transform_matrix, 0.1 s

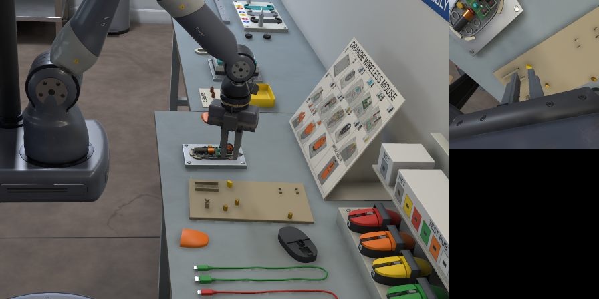R 458 -17 893, -1 0 -100, 94 -35 -1, 17. Base. Camera 176 -1511 1697, 16 87 -46, 99 -14 8
matrix: 0.348 0.937 -0.008 0.458 0.937 -0.348 0.003 -0.017 0.000 -0.009 -1.000 0.893; gripper: 0.017
base: 0.000 0.000 0.000

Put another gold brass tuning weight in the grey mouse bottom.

matrix: 0.441 0.898 -0.009 0.465 0.898 -0.441 -0.002 -0.064 -0.005 -0.007 -1.000 0.891
